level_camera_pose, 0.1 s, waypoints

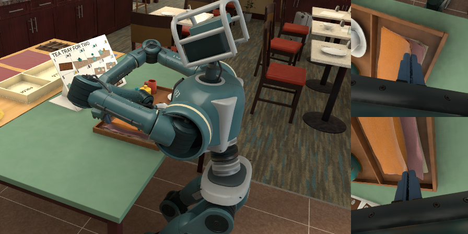R -237 753 1256, 14 92 38, -31 40 -86, 2. L -44 752 1188, 15 91 38, -30 41 -86, 2. Base. Camera 810, 4 49 87, 100 -8 0
R441688564514592538469540414002 L489688547515591538470541414002 B500500500

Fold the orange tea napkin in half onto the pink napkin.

R440690562514591540469542415000 L488690545515591540470543415003
